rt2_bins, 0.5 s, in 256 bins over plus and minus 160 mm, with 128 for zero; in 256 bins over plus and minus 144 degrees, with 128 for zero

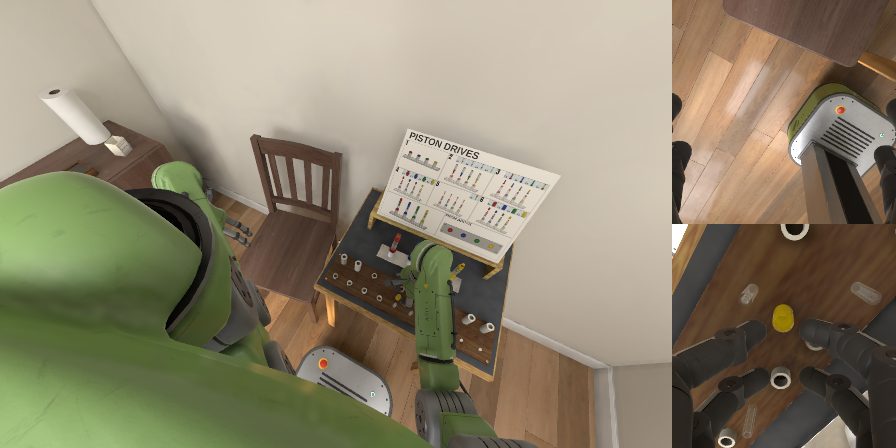R 418 -49 43, 0 0 -100, 79 61 0, 20, tips 19 -18 146, 18 18 147, -18 18 147, -18 -18 147. L 259 504 185, 0 0 -100, 51 -86 0, 126, tips 18 74 147, 18 -74 147, -18 -74 147, -18 74 147. Base. Camera 94 35 825, 49 26 -84, 47 -88 0

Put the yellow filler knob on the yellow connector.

0 128 128 115 128 128 128 220 128 130 128 128 125 128 128 126 128 128 130 128 128 128 128 128 128 128 0 128 128 128 128 128 128 128 128 128 128 128 128 128 128 128
